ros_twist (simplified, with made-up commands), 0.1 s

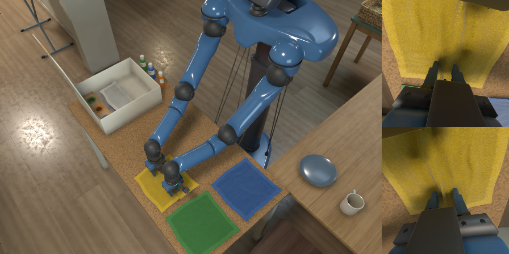R 665 31 16, 0 0 -100, 100 0 0, 37. L 664 175 16, 0 0 -100, -100 0 0, 35. Base. Camera 969 740 1408, -36 -47 -81, -78 62 -2

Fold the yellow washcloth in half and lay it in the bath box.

right_twist: {linear: {x: 0.000, y: -0.004, z: -0.001}, angular: {x: 0.00, y: 0.00, z: 0.00}}
right_gripper: {position: 0.034}
left_twist: {linear: {x: 0.005, y: -0.001, z: -0.001}, angular: {x: 0.00, y: 0.00, z: 0.00}}
left_gripper: {position: 0.032}
cmd_vel: {linear: {x: 0.000, y: 0.000}, angular: {z: 0.00}}
